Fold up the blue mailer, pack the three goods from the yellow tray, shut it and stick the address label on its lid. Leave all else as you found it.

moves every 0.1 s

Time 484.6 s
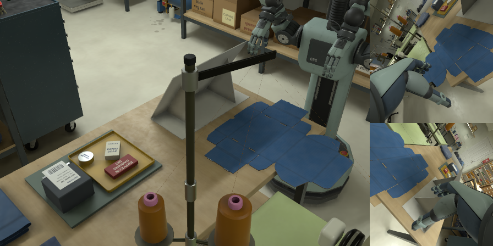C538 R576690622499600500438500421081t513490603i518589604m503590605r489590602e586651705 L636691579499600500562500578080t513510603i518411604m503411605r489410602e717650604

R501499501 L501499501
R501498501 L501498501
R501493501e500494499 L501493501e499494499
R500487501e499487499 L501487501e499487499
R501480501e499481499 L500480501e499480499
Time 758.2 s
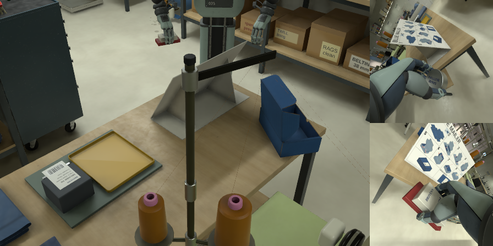C538 R478707682500600500532500405050t512507605i518569605m503570606r489570602e420657748 L582705672500600500559500581050t514492605i518430606m503429605r489434602e647627730

B502575420
Lt500489499 B502574421
B502573423
B502571426
B502567428
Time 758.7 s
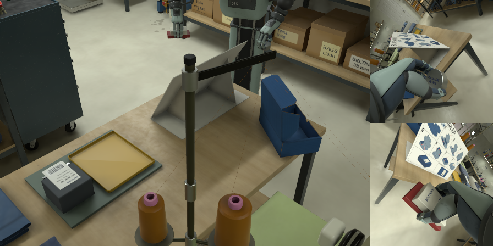C538 R492707698500600500505500400050t512507605i518569605m503570606r489570602e454657777 L588705659500600500579500562050t514492605i518430606m503429605r489434602e667627696

B502564431
B502561435
B501557440
B501552445
B500547450
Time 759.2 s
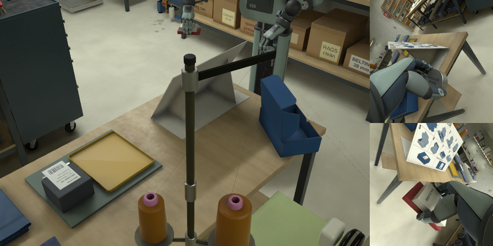C538 R504707707500600500483500401050t512507605i518569605m503570606r489570602e486657793 L590705648500600500590500543050t514492605i518430606m503429605r489434602e675627665

B500542455
B500537461
B500531467
Lt499489499m500504500 B499525474
B499518480
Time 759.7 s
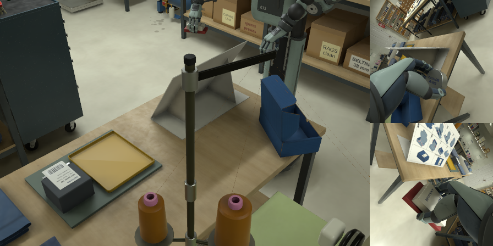C538 R512707710500600500471500404050t512507605i518569605m503570606r489570602e506657799 L590706642500600500595500532050t513492605i518430606m503429605r489434602e677627647

B500512487
B500506493
B500504497
B500506498
B500512495
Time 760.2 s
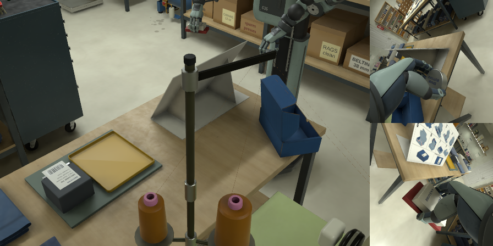C538 R514707711500600500469500405050t512507605i518569605m503570606r489570602e511657800 L590705641500600500596500529050t513492605i518430606m503429605r489434602e677627643

B499518492
B499525490
B499531488
B500536485
B500540483
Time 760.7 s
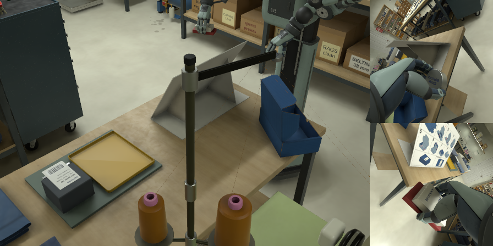C538 R524707706500600500465500406050t512507605i518569605m503570606r489570602e523657795 L597705632500600500597500525050t513492605i518430606m503429605r489434602e683627632

R501499500 B500545481
B500550479
B500555477
B500559475
B500563474
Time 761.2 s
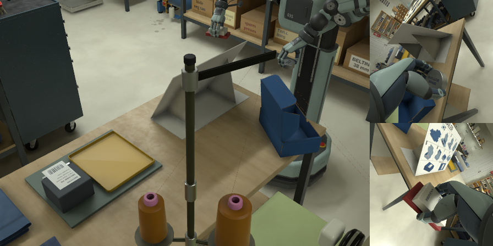C538 R539707697500600500458500409050t512507605i518569605m503570606r489570602e546657785 L606705618500600500598500518050t513492605i518430606m503429605r489434602e693627609

B500566472
B500569471
B500571470
B500573469
B501574468
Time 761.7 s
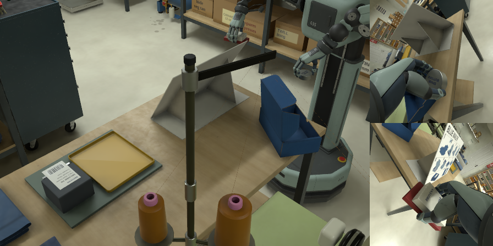C538 R562707679500600500448500415050t512507605i518569605m503570606r489570602e576657768 L620705593500600500600500506050t513492605i518430606m503429605r489434602e704627578

B501576468
Lt501489499 B501577468
B500577468
B500576468
B500575468
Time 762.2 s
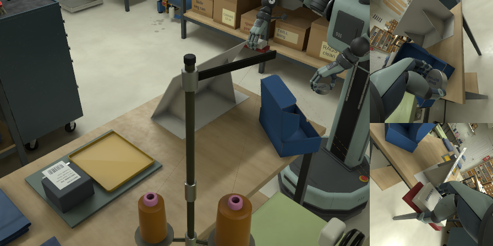C538 R583707659500600500438500422050t512507605i518569605m503570606r489570602e607657746 L630705566500600500600500494050t513492605i518430606m503429605r489434602e712627542

B501574469
B501572470
B500570471
B500568471
B500565472
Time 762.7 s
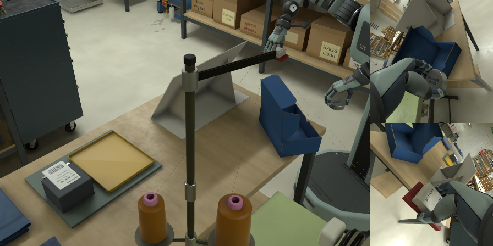C538 R599707638500600500430500429050t512507605i518569605m503570606r489570602e634657722 L636705541500600500599500484050t513492605i518430606m503429605r489434602e715627508

B500561474
B500557476
B500552478
B500548480
B500543482
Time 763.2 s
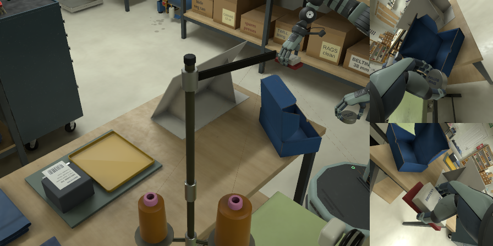C538 R610707623500600500425500434050t512507605i518569605m503570606r489570602e652657701 L639705523500600500597500476050t513492605i518430606m503429605r489434602e715627481

Rt499512499 B500539484
B499533486
B499528488
B499522491
B500516493
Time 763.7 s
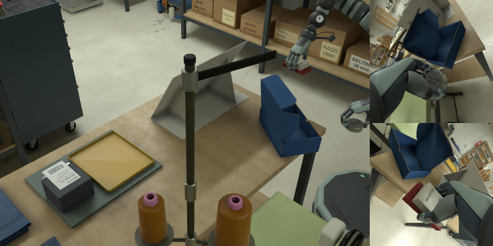C538 R616707612500600500421500438050t512507605i518569605m503570606r489570602e662657689 L641705511500600500596500471050t513492605i518430606m503429605r489434602e715627466

B500510496
hold
hold
hold
hold
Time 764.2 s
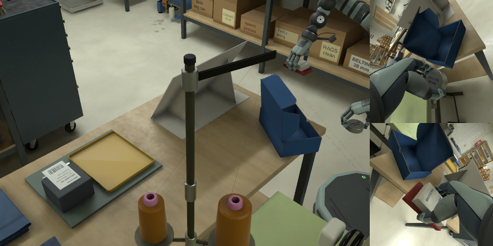C538 R617707612500600500421500439050t512507605i518569605m503570606r489570602e664657687 L641705510500600500596500471050t513492605i518430606m503429605r489434602e714627464

hold
hold
R496503483500504500500t501513499
R490507467500508500500
R487509458500509500500
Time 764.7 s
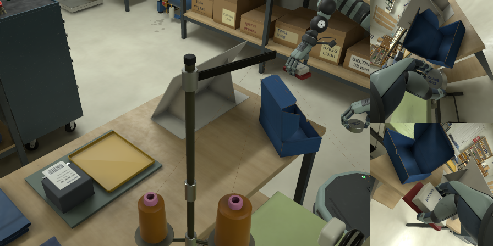C538 R614709603500600500417500444050t512507605i518569605m503570606r489570602e657653681 L641705510500600500596500471050t513492605i518430606m503429605r489434602e714627464

R487509458500509500500
R488508459500509500500
R488508460500509500500
R488508461500510501500e473494449
R489509460500510501500
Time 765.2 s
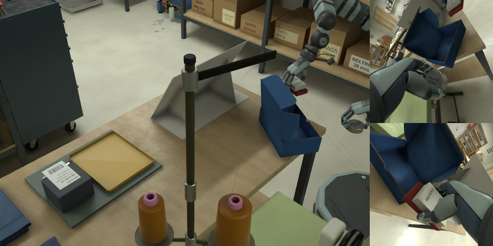C538 R606714582500600501409500459050t512507605i518569605m503570606r489570602e641645656 L641705510500600500596500471050t513492605i518430606m503429605r489434602e714627464

R490509459499509500500
R490509460500509500500
R491510460500509500500
R491510460500509501500
R491512464500508501500
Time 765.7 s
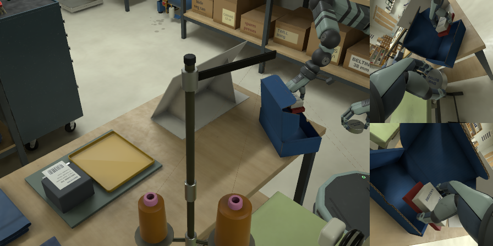C538 R600720560500600500403500475050t512507605i518569605m503570606r489570602e633645629 L641705510500600500596500471050t513492605i518430606m503429605r489434602e715627464

R491515469500507501500
R491522478e495521471
R491527487e495522483
R494529496e495521492
R499528500499500500500
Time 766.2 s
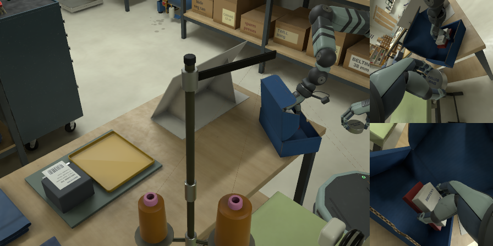C538 R596733552500600501402500479050t512507605i518569605m503570606r489570602e631654615 L641705510500600500596500471050t513492605i518430606m503429605r489434602e714627464

R501527502
R502525502
R502516501
hold
hold
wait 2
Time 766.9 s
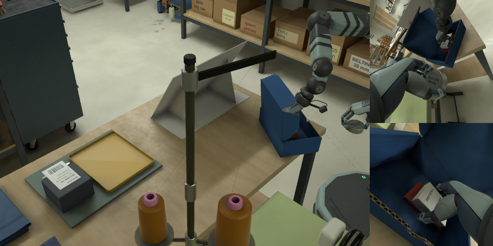C538 R596741552500600500402500479050t512507605i518569605m503570606r489570602e630660614 L641705510500600500596500471050t513492605i518430606m503429605r489434602e714627464

hold
R500499502
hold
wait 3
R501501501
R501502501
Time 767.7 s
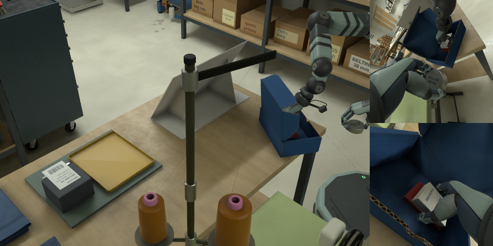C538 R596742552500600500402500479050t512507605i518569605m503570606r489570602e630660614 L641705510500600500596500471050t513492605i518430606m503429605r489434602e714627464

R501503501
R501503501
R501503501
R501499501
hold
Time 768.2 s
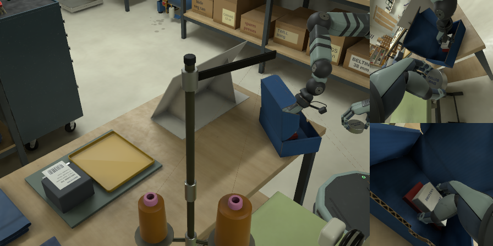C538 R596743552500600500402500479050t512507605i518569605m503570606r489570602e630661614 L641705510500600500596500471050t513492605i518430606m503429605r489434602e714627464

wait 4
Rt501511500
Rt500505500i500497500m500499500r500499500
Rt499500500i500501500m500501500r500501500
Rt500499500
Ri500501500m500501500r500501500
Ri500501500m500501500r500501500
Rt500499500i500502500m500502500r500502500
Rt500495500i500506500m500506500r500506500
Rt500493500i500507500m500508500r500508500
Rt500495500m500506500
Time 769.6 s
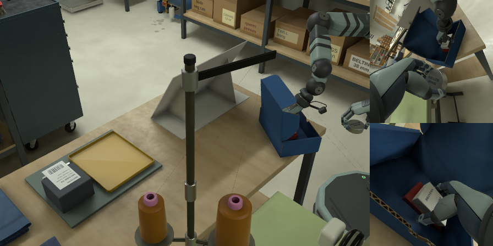C538 R596743552500600500402500479063t512501605i518577605m503577606r489577602e630661614 L641705510500600500596500471050t513492605i518430606m503429605r489434602e714627464

R501499502t500498500
R501489502
R501475501 Lt502489499
R503462501
R507455502t500499500i500502500m500501500r500501500
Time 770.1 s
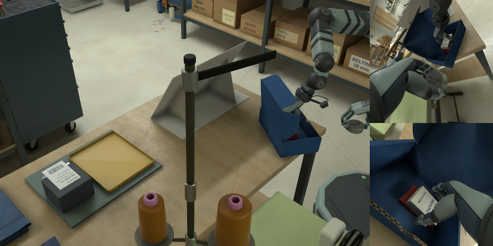C538 R596736552500600500402500479068t512499605i518579605m503580606r489580602e631655615 L641705510500600500596500471050t514492605i518430606m503429605r489434602e714627464

R510455509500496500500 L490503506500497500500
R513460517500489500500i500502500r500502500e504478532 L475510513500494500500
R513466525500484500500t501498500i500502500m500502500r500502500e504484543 L464515519499492500500
R512469528500482500500e506488548 L461516521499491500500
R508468529500482500500t500498500i500502500m500503500r500502500 L462515520500491501500t499489499
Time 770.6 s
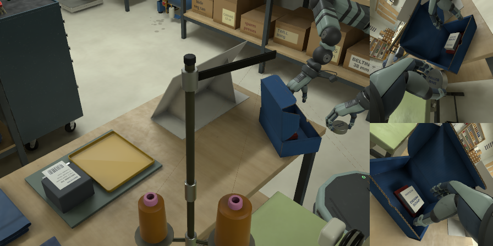C538 R602715561500600500408500461073t513496605i518582605m503582606r489582602e634644632 L628711516501600500598499481050t514492605i518429606m503429605r489434602e697624474

R503466529500483500500t500499500 L464515519500491501500
R495465531500484500500t500499500i500501500r500502500 L465515520500491501500
R487465534500485500500t500499500i500501500m500501499r500502500 L465514522500490501500
R482465536500485500500t500499500m500501499 L466514523500491501500
R481465536500485500500t500499500 L467515523500492501500
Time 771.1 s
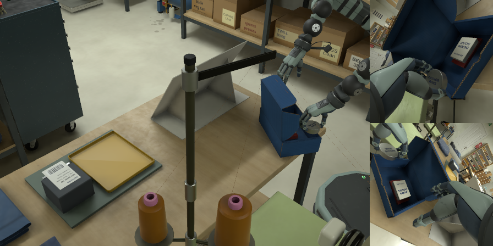C538 R599697577500600500423500436077t513494605i518584605m503584605r489585602e642640655 L609719527500600500600500498050t513492605i518429606m503429605r489434602e676627491

R479468524501486499500t500498500i500502500m500502500r500502500 L473520518500494500500
R475473507503487498500t500499500i500501500m500501500r500501500 L480526509
R469478487505487497500t500497499i500502499m500503500r500503500 L489530501
R464483472506487497500t500499500i499500500m500501500r500501500 L496530498
R464487467506488497500t500497499i500503499m500504500r500504500 L501529498
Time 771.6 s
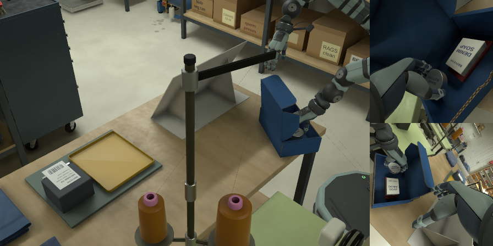C538 R584684579504600505441507419081t512492604i518587605m503587605r489587602e641635646 L600733533501600500600499503050t513492605i518429606m503429605r489434602e664637500

R466491469505490497500 L502527500
R469498474503493498500 L502519500500500501500
R473509478i500501500e495516439 L502508500
R482512485e496517462
R493506494 L501499501
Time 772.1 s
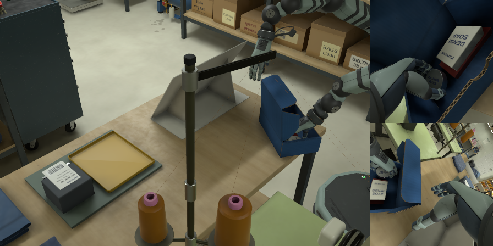C538 R569684567507599511451513414081t512489603i518589604m503590605r489591602e637638614 L600741532500600500600500503050t513492605i518429606m503429605r489434602e662643501

hold
hold
R502500501500500501500
hold
hold
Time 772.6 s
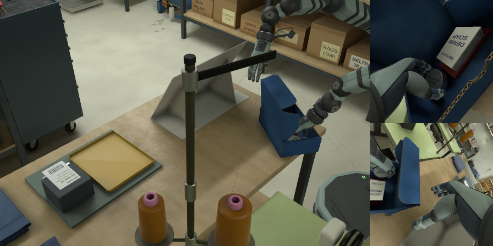C538 R568685566506599511450512414081t512489603i518589604m503590605r489591602e637638613 L600741533500600500600500503050t513492605i518429606m503429605r489434602e661643501

hold
R502499501 L501499501
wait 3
L501500500
L501502500
L501503500
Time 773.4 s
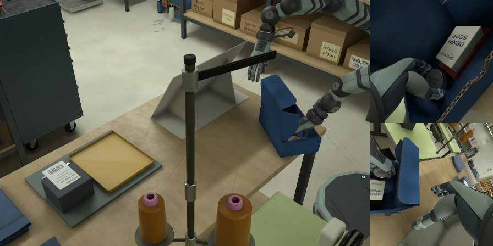C538 R568685566506599511450512414081t512489603i518589604m503590605r489591602e637638613 L600742533500600500600500503050t513492605i518429606m503429605r489434602e661643501

L501503500
L501503500
L501503500
L501503500
L501499500
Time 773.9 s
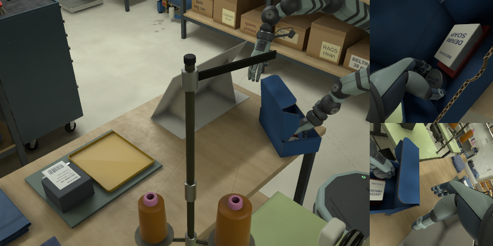C538 R568685566506599511450512414081t512489603i518589604m503590605r489591602e637638613 L599743533500600500600500503050t513492605i518430606m503429605r489434602e661644501

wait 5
Lt500493500i500504500m500502500
Lt500499500i500501500m500501500
Lt500501500i500499500m500499500r500499500
hold
Lt500501500i500499500m500499500r500498500
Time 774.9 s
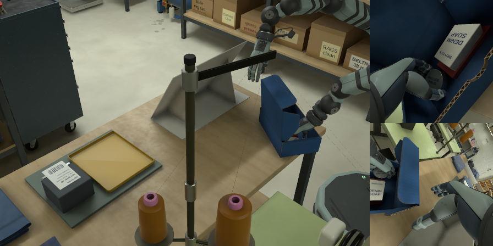C538 R568685566506599511450512414081t512489603i518589604m503590605r489591602e637638613 L599743533500600500600500503053t513494605i518428606m503427605r489433602e661644501

Li500499500m500498500r500498500
Lt500504500i500496500m500496500r500495500
Lt500507500i500493500m500493500r500490500
Lm500495500r500489500
Li499497500
L501494500
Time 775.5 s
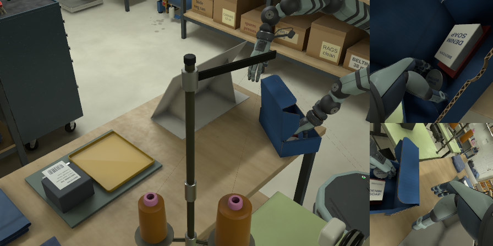C538 R568685566506599511450512414081t512489603i518589604m503590605r489591602e637638613 L599743533500600500600500503067t513501605i518421606m503421605r489421602e661644501

L501481500
L503466501
L508456502
L515452502500502500500t500502500i500498500m500498500r500498500
L522452500500507500500
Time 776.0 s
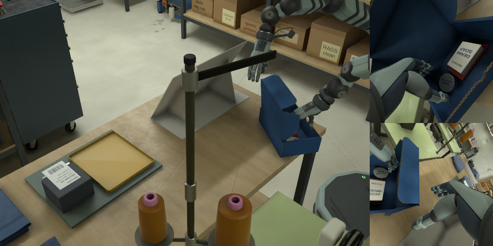C538 R568685566506599511450512414081t512489603i518589604m503590605r489591602e637638613 L603724533500600500600500501069t513502605i518420606m503420605r489419602e668632499

L525454497500512499500t500503500i500497500m500497500r500497500
L524456491500514499500i500497500m500497500e535478472
L519458483500514499500t500502500m500497500r500497500
L509460472500514500500
L502462464500514500500t500502500i500499500m500498500
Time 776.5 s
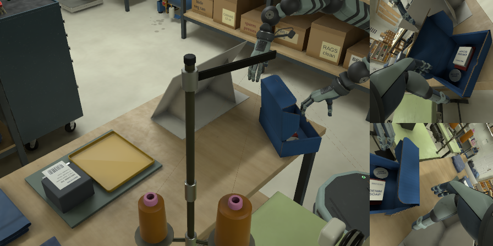C538 R568685566506599511450512414081t512489603i518589604m503590605r489591602e637638613 L612702524499600500597500476076t513505605i518416606m503416606r489415603e687620486

L499463460500514499500t500501500
L495465464500514499500t500502500i500498500m500498500r500498500
L485468476499514498500
L473474489498513497500t500502499i500498499m500497499r500497500
L461478503497512495500
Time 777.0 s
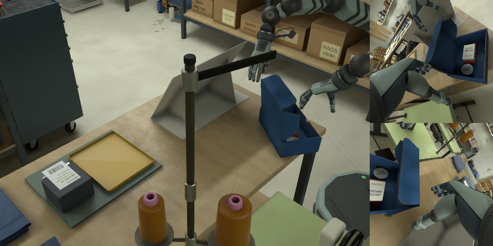C538 R568685565506599511450512414081t512489603i518589604m503590605r489591602e637638613 L605687511502600499589498455080t513507604i518415606m503413605r489413603e692620481

L453483512496512494500t500503499i500496499m500497500r500497500
L451486517496512494500
L456493516497509496500
L463505512
L472512508500501500500
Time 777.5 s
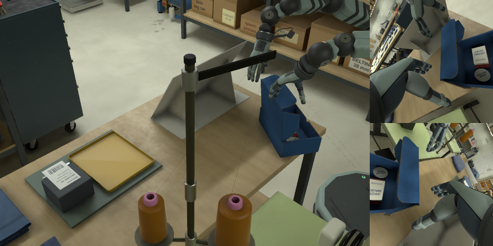C538 R568685566506599511450512414081t512489603i518589604m503590605r489591602e637638613 L581684518510599492580487441080t513511603i518412605m503410605r489410603e669629501

L486509503
L497503500500500501500
hold
hold
hold
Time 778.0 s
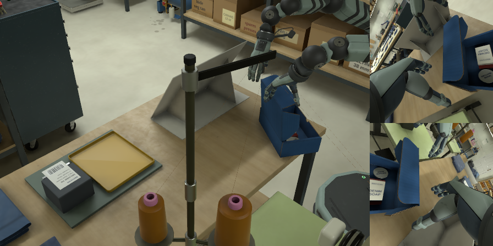C538 R568685566506599511450512414081t512489603i518589604m503590605r489591602e637638613 L578686518510599493580488441080t513511603i518412605m503410605r489410603e666633504

hold
L502500501
hold
hold
hold
hold
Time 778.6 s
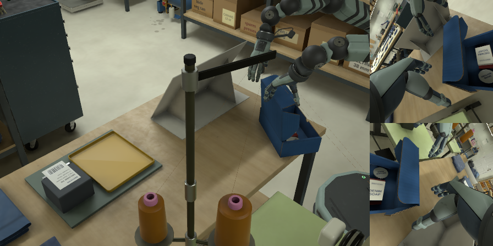C538 R568685566506599511450512414081t512489603i518589604m503590605r489591602e637638613 L578686518510599493580488441080t513511603i518412605m503410605r489410603e666633504

R504511501500501501500 L503511501500499501500
R507523501 L505522501
R508529502500501502500 L507528502499499501500
R507527501499501502500t500501500i500499500m501499500r501498500 L507527502499499502500t500499501i500501500m500501500r500501500
R508522500499503502500 L506523503499498502500i500501500
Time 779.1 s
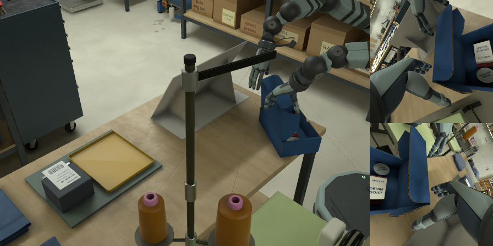C538 R570696566504599511449511415081t512490603i518588604m503590605r489590602e635641622 L580696519508599492581489442080t513511603i518413605m503411605r489410603e667633500

R508516499500504502500t500503501i500499500m500498500r500498500 L506518503499496502500t500496501i500501500m500501500r500501500
R507512499500505502500t500504501i500497501r500497500 L505512504499495502500t500498500r500503500
R506508498500505502500t500505501i500495501m500498500r500499500 L505507504499494502500t500494502i500499500m500502500r500506500
R506506497500506501500m500495500r500496500 L505506504499494501500t500499500i500497499r500500499
R507506497500506502500t500505501m500498500r500494500 L505507504499494502500t500501500i500500499m500504500r500501499
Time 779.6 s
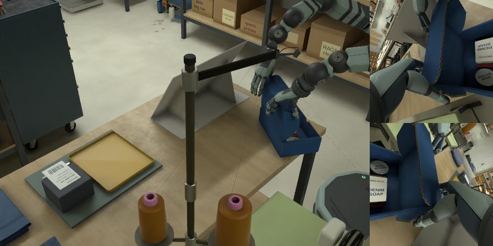C538 R572702565502599510441509420077t512495604i518583605m503586605r490586602e634643627 L582702521506599491586490450079t512507604i517417606m503413605r489415602e668632498

R509509498500505505500t501511502i500495501m500498501r500494500 L507510505499495505500i500501499m500505500r500504500e502501494
R511511500499504508500t501513502i500494502m500498501 L509512507498496508500i500500499m500505500e505500490
R514511500497503512500t501517502i499492502m500496501 L513511507497497512500i500495498m500505500r500504500
R517509500496502515500t502516501i499493501m500496500e500508525 L515510507496498515500t502491502i500496499m500501500
R518507500496501517500t502514500i500493500m500496500r500499500e501508524 L517508506496499517500t503483504i500501500m500502500
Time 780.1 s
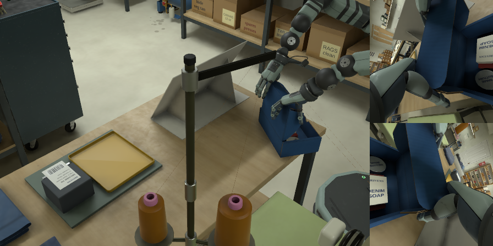C538 R577707565486599508435496424056t510510606i517574608m503581606r490580602e635644638 L586707523490599487590503456077t511509604i517419607m503419605r489420602e672630492

R518506500497500518500r500498500e502507521 L517507505496500517500t503483504i500504501
R518507500497500518500t503507499i500496499m500497500r500497500e501508517 L516507505496501518500t503494501i500501500m501500500
R517508500496500518500t503506499i500496499m500496500r500496500 L515509506495501519500t503500500i500496499m500498500
R516509500496500518500t503500499i500501499m500499499 L514510506495500519500
R516510500497500519500t502495500i500505500m500501500 L514511506495500519500
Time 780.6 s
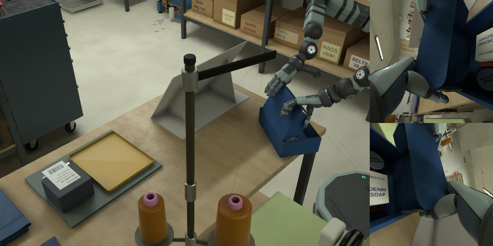C538 R584710567455589500441471425044t511516605i517568606m503577606r490576602e636649649 L594710524459589481585529455071t511504605i517421607m503419605r489420602e677629486

R515510500497500519500t502492500i500507500m500503500 L514512506495500519500t502498501
R514509502497500517500t502495500i500504500 L513511505496500517500
R510505503499500511500t501502500i500498500m500499500 L508507504497500511500
R505500504501499505500t501498500i500503500m500505500r500507500 L503503502
R502496503502497502500t501489500i500509500m500509500r500509500
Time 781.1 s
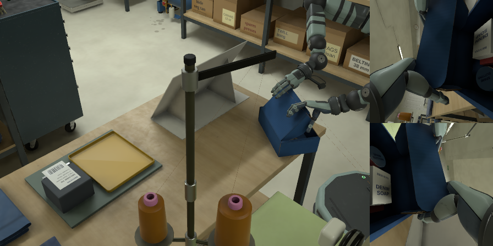C538 R589713567436577497450455426054t511509605i517573606m503579606r490576602e636654653 L598713525440577477576545453073t511505605i517420607m503418605r489420602e675634484

R501495503502497501500t501492499i500506499m500504499r500505500
R502495503502497499500t502491499i500505499m500503499r500504500 Li501499500
R502495504501498496500t502489499i500508498m500504500r500507500
R502494504499500490500t501492499m500505500
R502493504498502484500t500498500i500503499r500503500 Lt501497501i500502500m500502500r500502500
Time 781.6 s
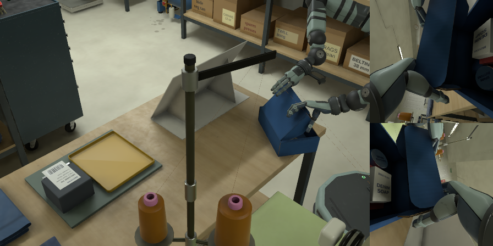C538 R590711569441580495451459423081t513492604i517587605m503589605r490589603e638651656 L598714525440577477576545453073t512504605i518418607m503418605r489420602e674634484

R502492504498502481500t500501500i500501500r500501500
R502492504498502481500i500498501m500498500r500499500
R502493504497503482500t500502501i500497501m500499500r500496500
R502493504497503482500t500501500m500498500r500499500e502496500
R502493504497503481500t500501500i500501500m500499500r500497500e501498500 Lt500498500i500502500m500501500r500501500
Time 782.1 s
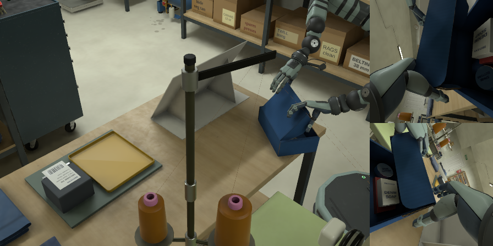C538 R591708571467594493437473427080t513494604i517584606m503588605r490587603e640646656 L598714525440577477576545453070t512503605i517420607m503420605r489422602e674634485

R502493504498503482500t500503500i500502499
R504493500501505484500t500501500r500499500
R507493494504507485500t500498500i500502499r500501500 Lt501498500i500501500m500502500r500501500
R509492488507508487500t500494499i500503499m500501500r500504500
R510493486509510489500t500498500i500501500m500499500r500501500 Lt501498500i500501500r500502500
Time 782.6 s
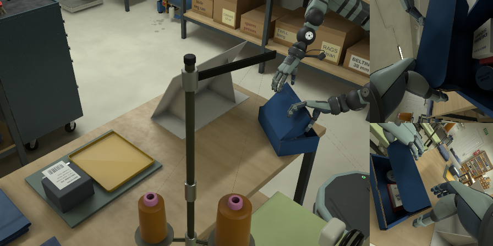C538 R595704570498600497424497435081t513493604i517587605m503588605r490587603e640640649 L598714526440577477576545453065t512500605i517423607m503422605r489423602e674634485

R509494487508511493500t500498499i500501500m500500501r500501500 Lt500497500i500502500m500502500
R508497489505510496500t500502501i500498501m500498500 Lt500496500i500503500r500502500
R506499491502510498500m500498500r500498500 Lt500495500i500504500m500502500
R504501492500510500500t500504501i500497501m500499500r500499500 L501500501t501494500i500504500m500503500r500502500
R503501492499510501500t500503500i500496500m500497500r500496500 Lt501493500m500504500r500503500
